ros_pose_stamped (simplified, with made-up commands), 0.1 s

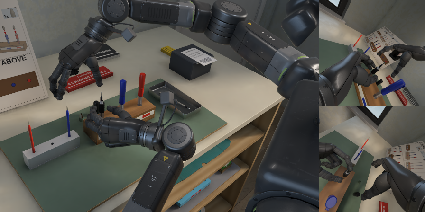R 604 -50 919, 0 0 -100, 36 93 0, 96, tips 15 -11 123, 24 104 125, 7 105 125, -10 40 66, -21 39 59. L 520 -41 891, 85 -49 -21, -50 -87 0, 25, tips 14 -27 125, 23 -66 125, 6 -67 125, -10 -40 66, -21 -39 60. Base. Camera 136 432 1376, 35 -72 -60, -85 -51 12
right_pose: {position: {x: 0.6040, y: -0.0496, z: 0.9188}, orientation: {x: -0.183, y: -0.983, z: 0.000, w: 0.001}}
right_gripper: {position: 0.0960}
right_thumb: {thumb_x: 0.0154, thumb_y: -0.0105, thumb_z: 0.1235}
right_index: {index_x: 0.0236, index_y: 0.1042, index_z: 0.1245}
right_middle: {middle_x: 0.0066, middle_y: 0.1051, middle_z: 0.1254}
right_ring: {ring_x: -0.0096, ring_y: 0.0400, ring_z: 0.0658}
right_little: {little_x: -0.0214, little_y: 0.0387, little_z: 0.0593}
left_pose: {position: {x: 0.5200, y: -0.0410, z: 0.8913}, orientation: {x: 0.751, y: -0.201, z: 0.608, w: 0.161}}
left_gripper: {position: 0.0252}
left_thumb: {thumb_x: 0.0145, thumb_y: -0.0266, thumb_z: 0.1245}
left_index: {index_x: 0.0235, index_y: -0.0665, index_z: 0.1253}
left_middle: {middle_x: 0.0060, middle_y: -0.0670, middle_z: 0.1251}
left_ring: {ring_x: -0.0096, ring_y: -0.0403, ring_z: 0.0659}
left_little: {little_x: -0.0210, little_y: -0.0388, little_z: 0.0595}
base: {forward: 0.0000, left: 0.0000, turn_left: 0.000}

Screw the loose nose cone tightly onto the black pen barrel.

right_pose: {position: {x: 0.6037, y: -0.0496, z: 0.9036}, orientation: {x: -0.183, y: -0.983, z: 0.000, w: 0.001}}
right_gripper: {position: 0.0752}
right_thumb: {thumb_x: 0.0154, thumb_y: 0.0045, thumb_z: 0.1245}
right_index: {index_x: 0.0236, index_y: 0.0891, index_z: 0.1255}
right_middle: {middle_x: 0.0066, middle_y: 0.0931, middle_z: 0.1254}
right_ring: {ring_x: -0.0097, ring_y: 0.0398, ring_z: 0.0651}
right_little: {little_x: -0.0212, little_y: 0.0387, little_z: 0.0594}
left_gripper: {position: 0.0250}
left_thumb: {thumb_x: 0.0146, thumb_y: -0.0264, thumb_z: 0.1245}
left_index: {index_x: 0.0234, index_y: -0.0658, index_z: 0.1253}
left_middle: {middle_x: 0.0059, middle_y: -0.0671, middle_z: 0.1251}
left_ring: {ring_x: -0.0097, ring_y: -0.0401, ring_z: 0.0657}
left_little: {little_x: -0.0207, little_y: -0.0388, little_z: 0.0596}
base: {forward: 0.0000, left: -0.0001, turn_left: 0.000}
